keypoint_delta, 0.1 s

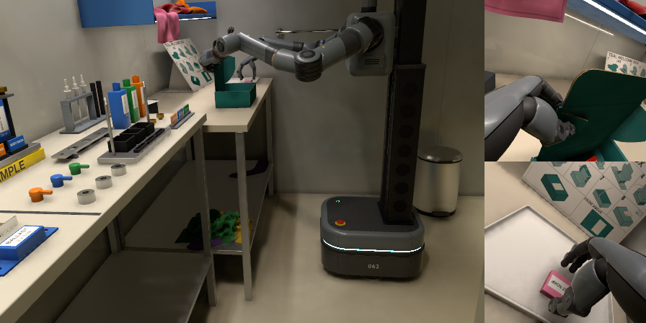R 13 350 2466, 0 100 -3, -98 0 18, 58, tips 17 10 124, 27 84 125, 6 84 125, -16 84 121. L -133 201 1850, 15 57 81, 98 2 -19, 1, tips 16 -33 123, 24 -51 124, 6 -50 123, -13 -51 120. Base. Camera 1187, -2 33 94, 100 5 0

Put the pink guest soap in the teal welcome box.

R501517500504501499495501501t500500500i500500500m500500500r500500500 L500500500495501501504501499t502476491i499513493m500513491r500502499 B500500500
